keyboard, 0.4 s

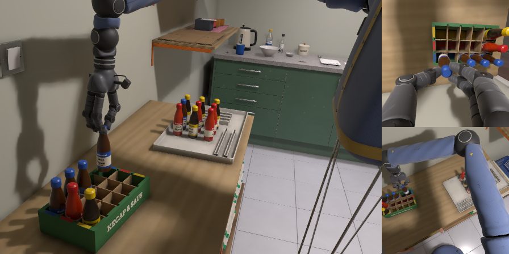R -238 423 961, -3 100 -8, -41 -8 -91, 13, tips 0 -19 176, 15 17 178, -15 17 177. Base. Camera 663, 3 39 92, 100 -7 0

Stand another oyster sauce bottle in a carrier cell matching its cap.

> a17 s34 q2 x13
